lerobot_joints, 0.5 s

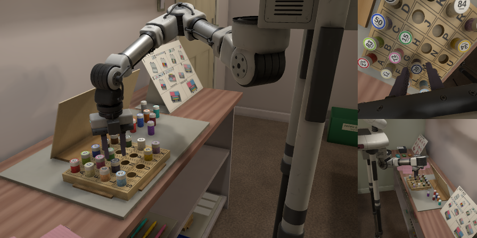R joints 46 104 -103 128 -87 71 -49, 607 97 94, 0 0 -100, -79 -62 0, 36. Torso joints 673. Base. Camera 188 767 525, 29 -87 -39, -95 -31 -1
{"j1.pos": 46.3, "j2.pos": 104.0, "j3.pos": -103.3, "j4.pos": 127.6, "j5.pos": -86.9, "j6.pos": 71.3, "j7.pos": -48.8, "grip.pos": 33, "t1.pos": 673.0, "forward.pos": 0.0, "left.pos": 0.0, "turn_left.pos": 0.0}

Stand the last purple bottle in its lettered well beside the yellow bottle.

{"j1.pos": 62.9, "j2.pos": 105.5, "j3.pos": -103.2, "j4.pos": 128.6, "j5.pos": -85.5, "j6.pos": 70.7, "j7.pos": -65.4, "grip.pos": 33, "t1.pos": 673.0, "forward.pos": 0.0, "left.pos": 0.0, "turn_left.pos": 0.0}
